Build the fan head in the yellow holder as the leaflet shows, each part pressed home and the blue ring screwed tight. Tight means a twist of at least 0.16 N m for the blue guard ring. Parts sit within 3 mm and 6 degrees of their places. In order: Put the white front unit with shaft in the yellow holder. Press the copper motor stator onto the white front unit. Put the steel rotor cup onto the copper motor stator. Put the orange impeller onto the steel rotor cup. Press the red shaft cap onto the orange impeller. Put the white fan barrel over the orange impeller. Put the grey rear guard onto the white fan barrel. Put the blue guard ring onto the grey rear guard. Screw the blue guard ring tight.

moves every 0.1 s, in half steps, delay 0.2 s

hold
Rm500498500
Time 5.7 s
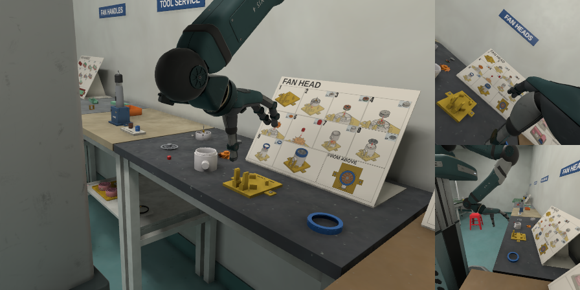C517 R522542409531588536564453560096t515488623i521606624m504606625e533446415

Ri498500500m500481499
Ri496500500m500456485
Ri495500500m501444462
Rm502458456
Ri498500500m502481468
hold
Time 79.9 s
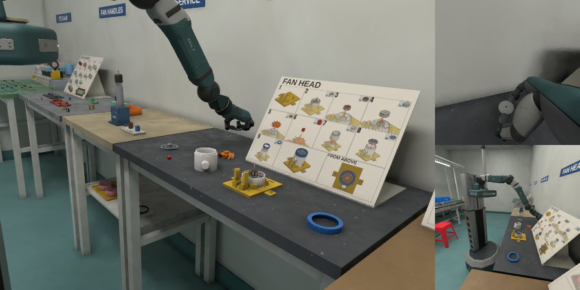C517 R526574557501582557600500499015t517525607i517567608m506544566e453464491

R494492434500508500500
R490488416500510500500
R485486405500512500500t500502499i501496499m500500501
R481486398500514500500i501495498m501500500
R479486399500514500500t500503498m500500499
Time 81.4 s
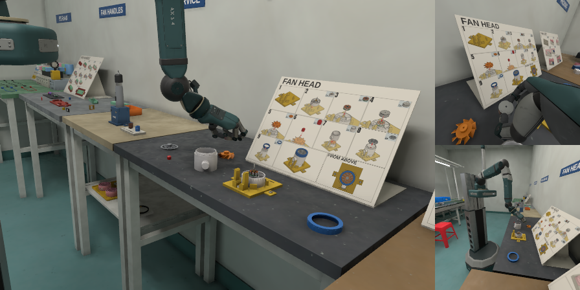C517 R516565483523582553592499461015t517526607i517567608m506545563e462437460

R547504405498520501500t500503498
R546506408498520501500i501495498
R540506419500516500500t500502499
R528506434500514500500
R519506454t500503499i501494498
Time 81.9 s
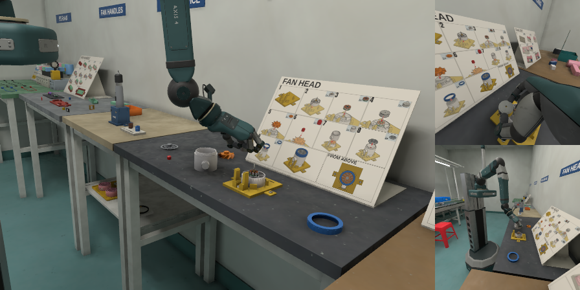C517 R527566459532582548584500445015t517526607i517567608m506545563e465439446

R510508470500504500500t499501499i500496499m500499501
R504508483500502500500m500499502
R502506493
Rt500501499m500500502
R500500500500500500500m500500502
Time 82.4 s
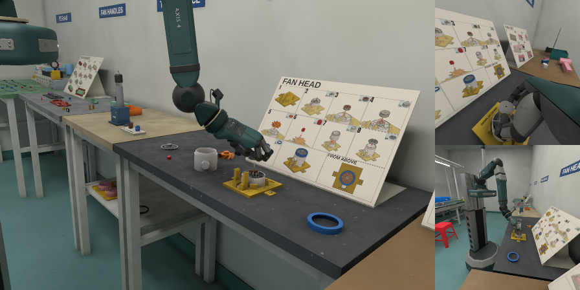C517 R530568453534582546581500441015t517526607i517567608m506544564e466441442

R500500500
hold
hold
R500508500499498498500
R500516500497498499500
R500520500
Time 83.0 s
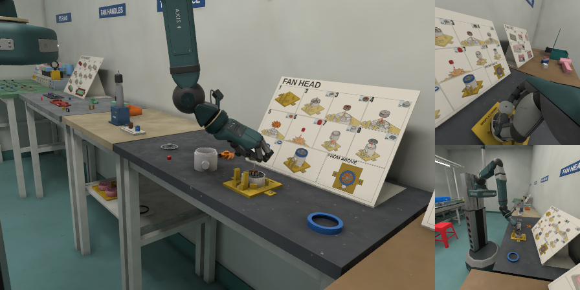C517 R530569452534582546581500442015t517526607i517567608m506544567e466442442

R502520499
R499516498
R499514498
R500510500
R500508500
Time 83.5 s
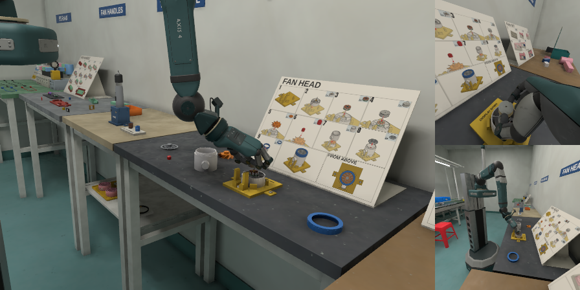C517 R530574452534582546582499442015t517526607i517567608m506544567e468446442

R500506500
R500506500
hold
hold
hold
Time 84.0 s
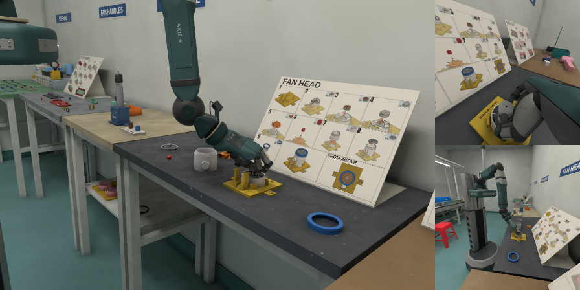C517 R530576452534582546582499442015t517526607i517567608m506544567e468449442

R500504500
R500508500
R500512500
R499514498
R499512498
R500508500
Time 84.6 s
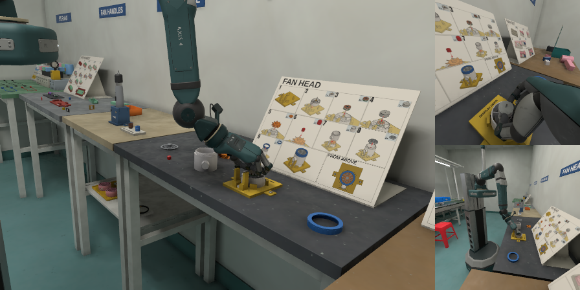C517 R530578452534582546582499442015t517526607i517567608m506544567e469451442

R500504500
Ri501496498
Rt500502499i501495498m500500499
Rt499503499m500500498
Ri501496498
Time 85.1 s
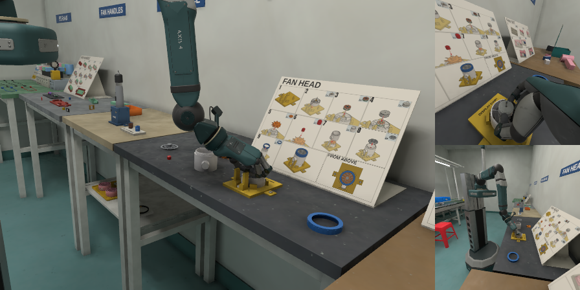C517 R530579452534582546582499442015t517525606i517566608m506544567e469452442

Rt500501500i500499500m500500501
Rt500499500i500501500
Rt500496500i500503500
Rt499494501i499505500
hold
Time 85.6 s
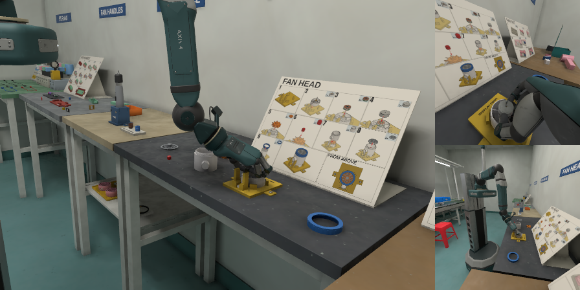C517 R530579452534582546582499442017t517524607i517568608m506544566e469452442

Rt499499500i499503500m500500502
Rt500500499i500503500
Ri500502500
hold
R500498500
R500494500
R500488500m500499502
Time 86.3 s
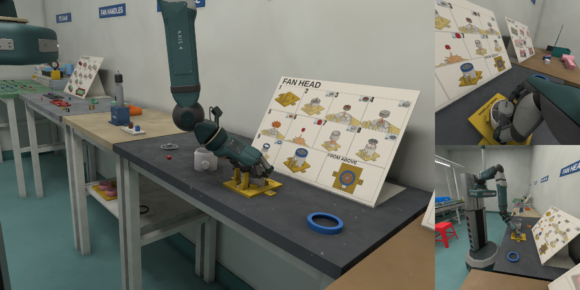C517 R530579452534582546582499442023t517521606i517573608m506544568e469452442

R500478500i500499500m500499503
R499468498m500499504
R493460492500502500500m500500503
R487454483m500500503
R486460480500504500500
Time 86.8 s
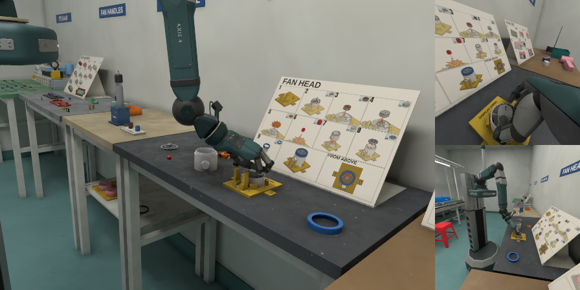C517 R530573452534582546581499442022t517521606i517573608m506543572e467445441

R487474482500504500500
R491486488
R496494495
R499496498
hold
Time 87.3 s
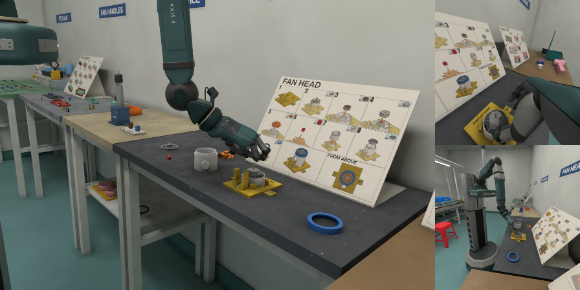C517 R526566448535582545580498440022t517521606i517573608m506543574e466439439

hold
hold
hold
R501502513500496500500t500505500i500495500
R499504526498492501500
R500506545495486504500i501495500
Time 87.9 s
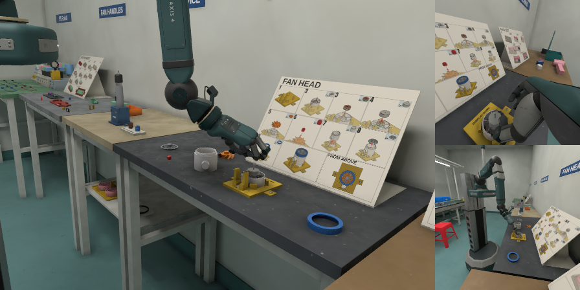C517 R526566448535582545580498440022t517521606i517572608m506543574e465438439

R500510562493482505500i500497500
R496512579491476504500t500501500i500498500
R492514591489472506500t500498500
R488514597489472506500t500500499i501497499m500500499
R484514598491472504500t500502500i500499500m500501500
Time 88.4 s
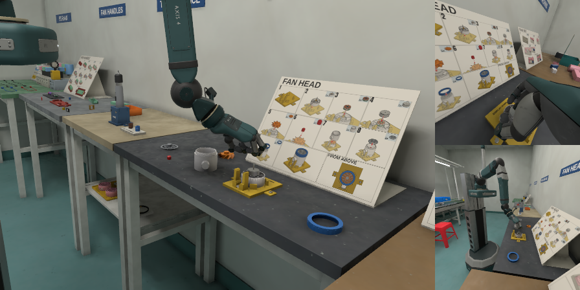C517 R525569466523587544590498456014t517526606i517566608m506543574e465440450

R481514597491470504500t500502500i500498499
R479514598489470504500t500504499i500497498m500500498
R474514595489470504500t501501500i500501500m500500501
R472514594491472504500m500500501
R473512581493476503500
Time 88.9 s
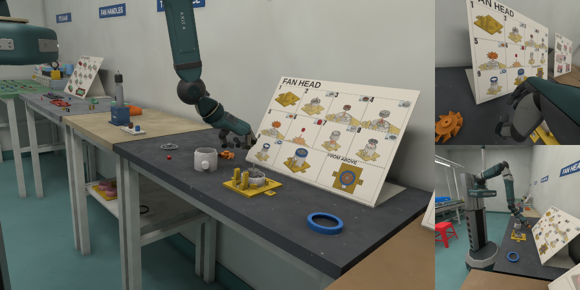C517 R521572488510591540598498480010t517528606i518563606m506544573e463442462

R477510562494480502500
R482506543496486501500
R489502528498492501500
R493500515498496501500
R495500510
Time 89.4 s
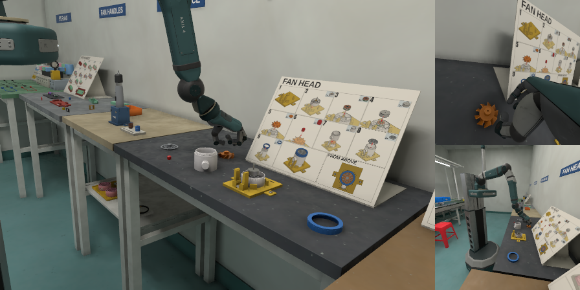C517 R515575505501594535600500498012t518528606i518566608m506544574e460444472

R498500505500498500500
hold
hold
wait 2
R501516508500498500500
R501530519
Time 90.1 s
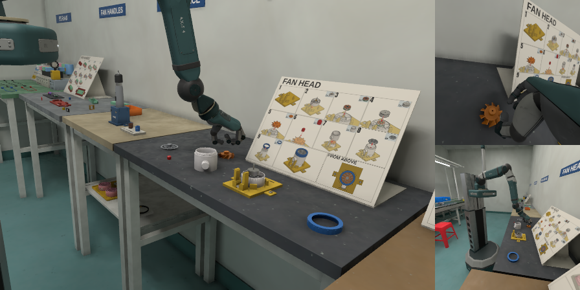C517 R514575507500594534600500500012t518528606i518566608m506544574e460444474

R502536523500496500500
R501534521500496500500
R500528517
R499520513500498500500
R501512508
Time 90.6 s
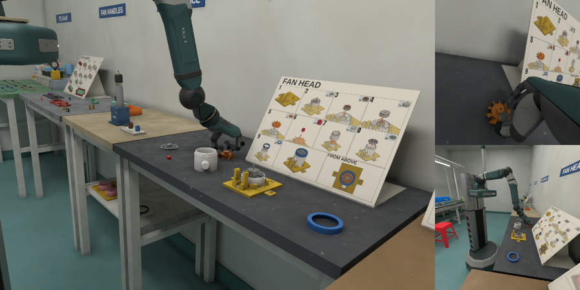C517 R514582511499594534600500502012t518528606i518566608m506544574e460451476

R499508503
hold
hold
R501504502500500500500t499504501i500496501
hold
Rt500504501i500496501
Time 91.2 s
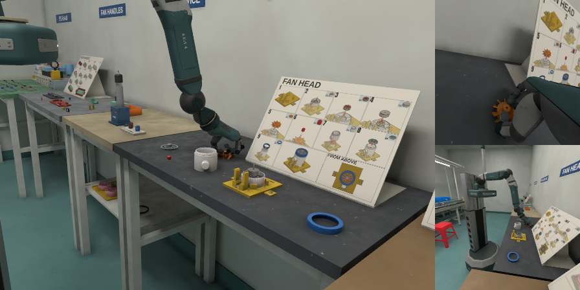C517 R514585513499594534600500503012t518528606i518566607m506544574e460454477

R500506500t500503500i500495500
Ri501495500
Rt500497500i501495500
Ri501495500
Rt500501500i500499500
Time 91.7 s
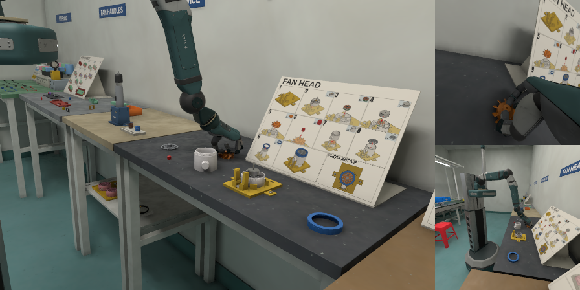C517 R514585513499594534600500503005t518532606i518560608m506544574e460454478

Rt500504499i500499499m500500497
Rt500505499
Rt500504499i500497499m500500497
Rm500500497
hold
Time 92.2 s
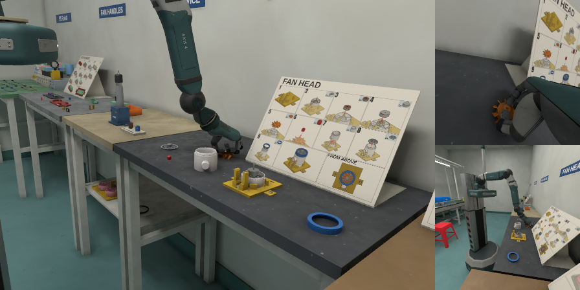C517 R514585513499594534600500503004t518532606i519559607m506544572e460454478

R501506497m500500497
hold
R499504498m500500497
R499500498
R500494500i501496498m500500497
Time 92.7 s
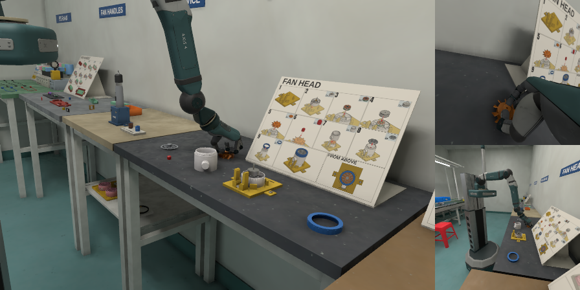C517 R514585513499594534600500504004t518533606i518559608m506544568e460454478

R500484500
R500470500t500501499i501497498
R500458500t499500500m500500501
R500456500m500500502
R500462500
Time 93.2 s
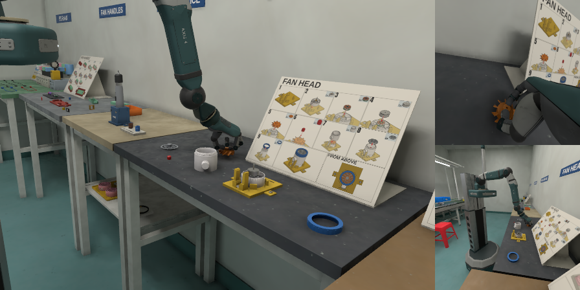C517 R514579513499594534600500503003t518533606i519559608m506544565e459448477

R498472501t500501499i500497499m500500502
R500482500
R501490502
R500494500
hold
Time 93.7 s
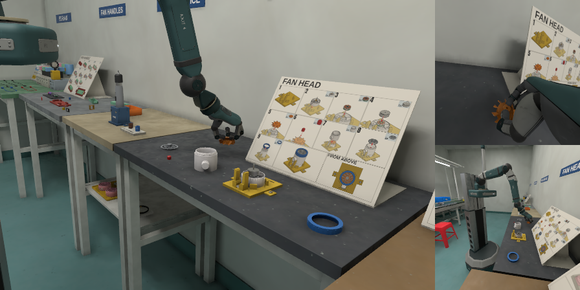C517 R514572513499594534600500503004t518533606i518559608m506544568e458442476

R500498500
hold
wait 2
R507498489500502500500
R512496474500506500500
R520494456502510499500
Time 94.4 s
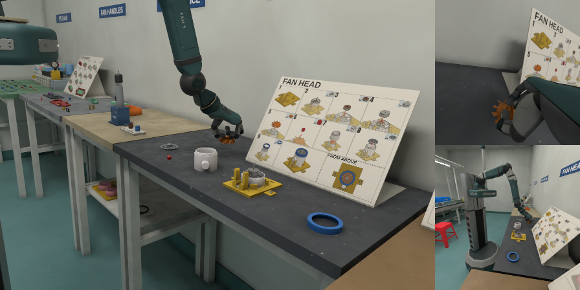C517 R514572513499594534600500503004t518533606i518559608m506544568e458441476

R525492441502512499500
R531490424502516499500
R534488410502520499500
R531488402502520499500
R528486399499520498500
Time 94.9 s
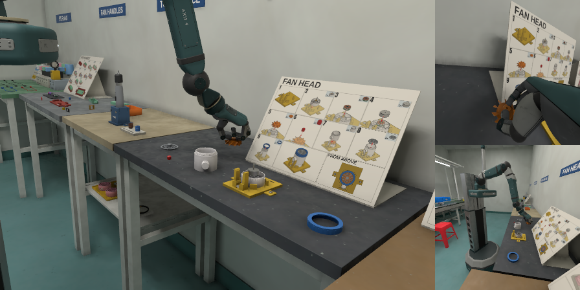C517 R520570500503594535600499493004t518533606i518559608m506544568e460440469

R526486398499520498500
R523488397502522499500
R519488397502522499500
R516488400500520500500
R510490413499516498500
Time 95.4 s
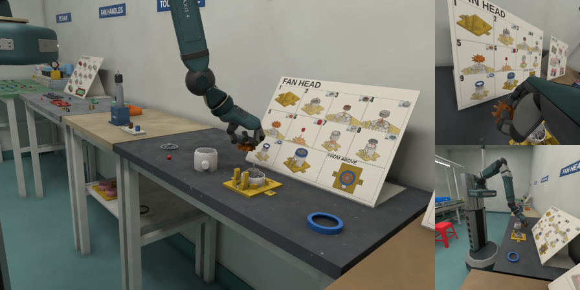C517 R527567474511593535597499474004t518533606i518559608m506544568e463436455

R506494431499514498500
R503500452500510500500
R501506470500506500500
R501508485
R500506494
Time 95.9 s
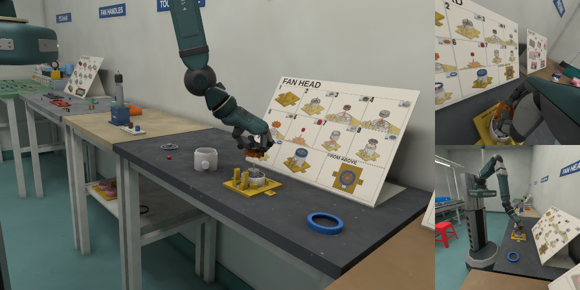C517 R530565454516593534592498461004t518533606i518559608m506544568e464435444

hold
hold
hold
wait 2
R500508500501502497500
R500516500503502497500
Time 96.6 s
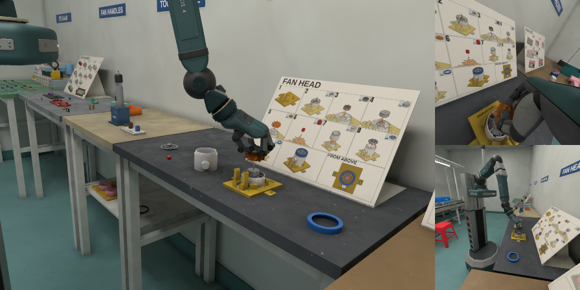C517 R530566452517593533591498460004t518533606i518559608m506544568e464436443

R500520500501502497500
R500520500
R500518500
R500514500
R500512500
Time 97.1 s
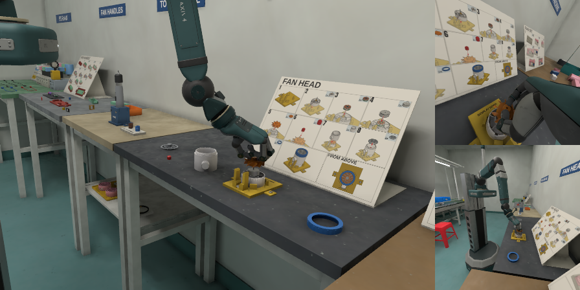C517 R530570452519592534591497459004t518533606i518559608m506544568e466440443

R500508500
R500506500
R500506500
hold
hold
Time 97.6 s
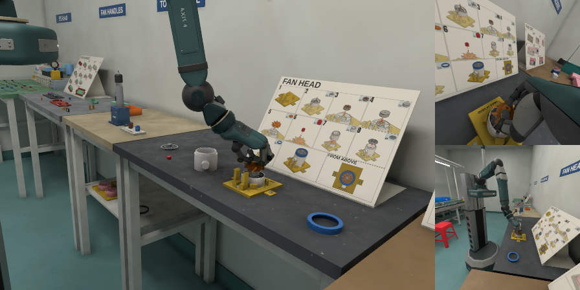C517 R530573452519592534591497459004t518533606i518559608m506544568e467442443

hold
R500502500
R500508500i501496498
R500512500
R500514500
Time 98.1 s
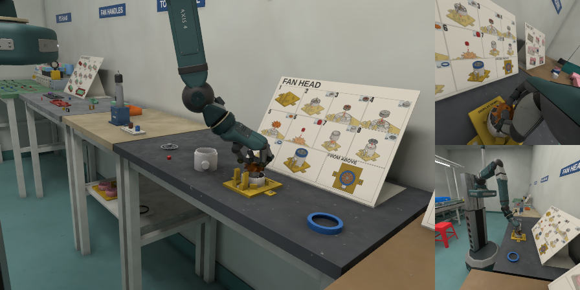C517 R530573452519592534591497459004t518533606i518559608m506544568e467443443

R500514500m500500499
R500514500
R500520500
R500526500t499502500m500500499
R500528500t499503499i500495498m500501498
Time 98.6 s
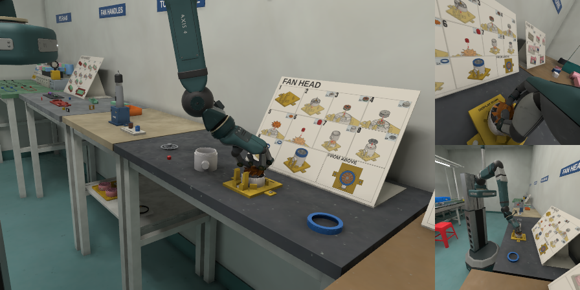C517 R530576452520592534591496459004t518533605i519559607m507544567e467446443

R500528500t499504499m500500497
Ri501494498m500500497
Rm500500498
R500528500t499504499
hold
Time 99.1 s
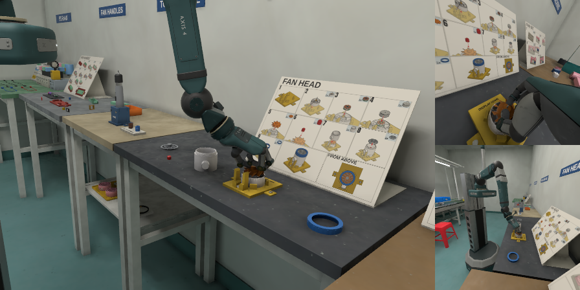C517 R530576452520592534591496459004t519533605i519559607m507544564e468446443

R501522502
R501516502
R501508502
R501502502
R501502502
hold
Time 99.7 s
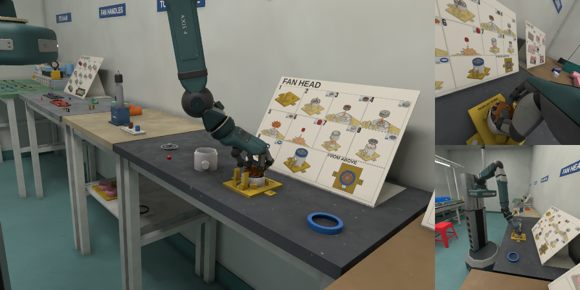C517 R530576452519592534591497458004t519533606i519559607m507545563e467445442

hold
Rt500502499i500497499
R501502502t501500500i500499500
Rt500498500i500502500
Rt500495502i500504500
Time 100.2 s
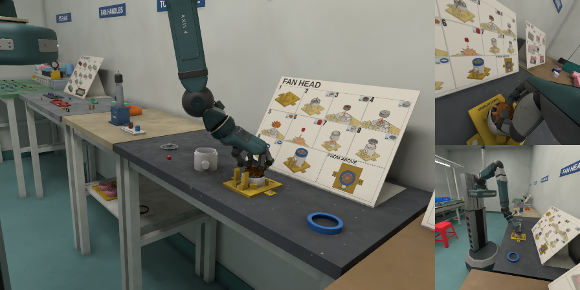C517 R530576452519592534591497458004t519533606i519559608m507545563e467445443

Rt500495500i500505499
Ri500504500
Rt500497500
Rt499497500
Ri499501501
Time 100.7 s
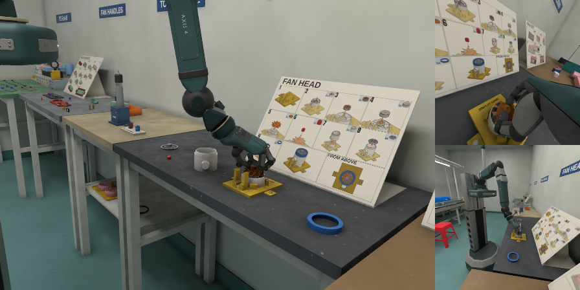C517 R530576452519592534591497459010t519529606i519564607m507545563e467445443

hold
R500498500
R500494500i500501501
R499484498t500501501i500502500m500500501
R499472498t500502501i500501500m500499505
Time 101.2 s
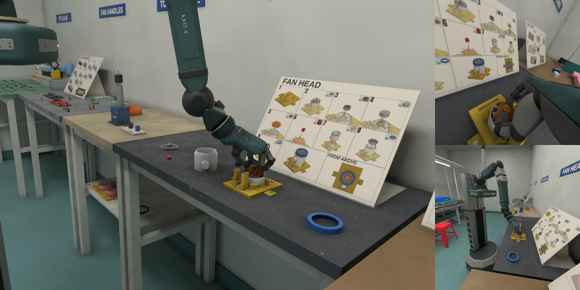C517 R530575452519592534591497459013t518526606i518565608m507545563e467445443

R499462496m500500506
R495454493500502500500t499501500m500500506
R493452488m500500506
R492462486500504500500m500499505
R493476488
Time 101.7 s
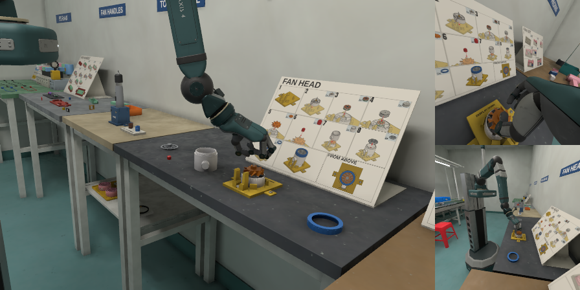C517 R529566451520592534591496458012t518528606i518566608m507544570e465438442

R495488493
R499494496
hold
hold
hold
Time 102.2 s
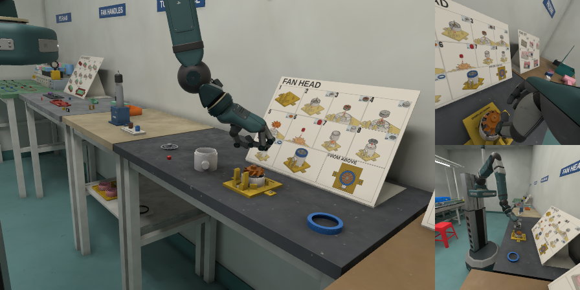C517 R528561449520592533590496456011t518528606i518566608m507543574e463432441

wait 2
R488502509502500499500
R477506519
R461508532504498499500
R448512543505496496500
R433514553509496495500
R419518558511496496500
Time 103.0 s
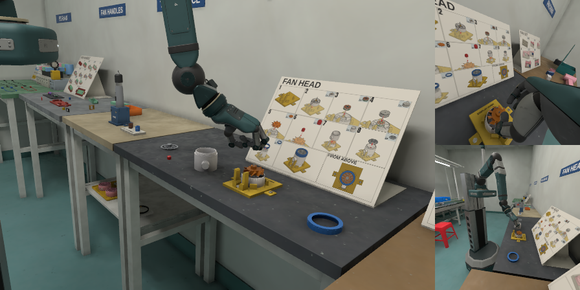C517 R522563454520591536590496457011t518528606i518566608m507543574e463432444

R411520559511494496500
R409522558511492496500
R409522558511492496500
R411524557513492495500
R412526561516492496500
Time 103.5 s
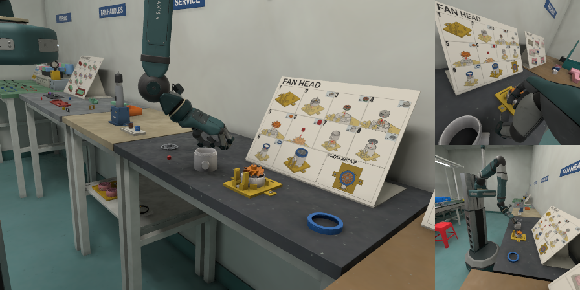C517 R502567467522587544592496461011t518528606i518566608m507543574e463436453

R415528564518490497500
R419530569520490497500
R426530571520488497500
R441526563518488497500
R453522550515490499500
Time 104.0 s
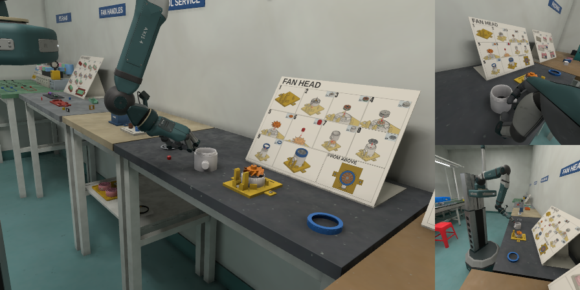C517 R477574486521578559595498469011t517528606i518566608m507543574e463454472

R465516532511494500500
R476510522507496502500
R486504514504498500500
R492502507502498499500
R497502503
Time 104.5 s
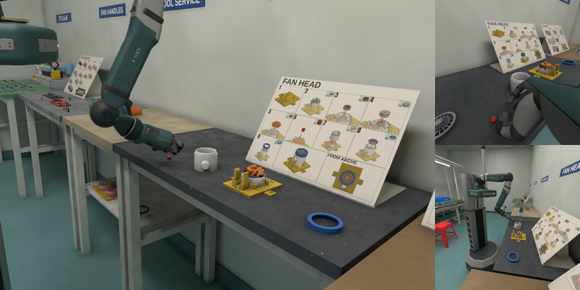C517 R468578496517571568597500475011t517528606i518566608m507543574e459462481

hold
hold
hold
hold
R502514512500498500500
R506528521500496500500
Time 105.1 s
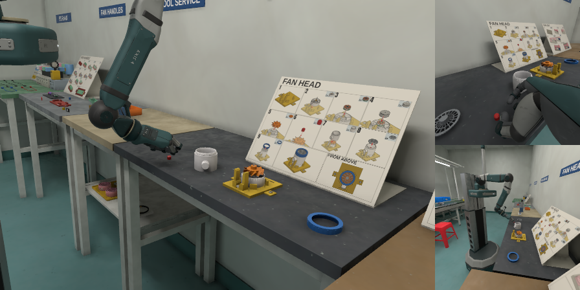C517 R467579497517571569597500476011t517528606i518566608m507543574e459462482

R505534526500494500500
R505532524
R505526518500496500500
R503520514
R501512508500498500500
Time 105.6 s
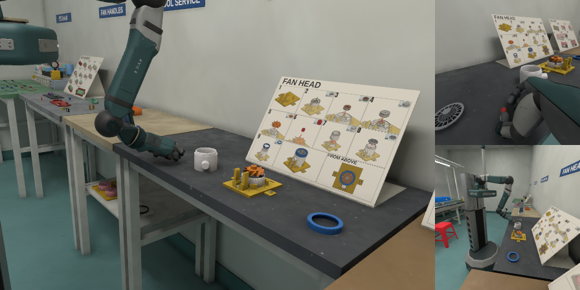C517 R468586503514570570598500480011t517528606i518566608m507543574e457469485

R500506504
Ri499499500
R501506502
Rt499500501
Rm499501501
hold
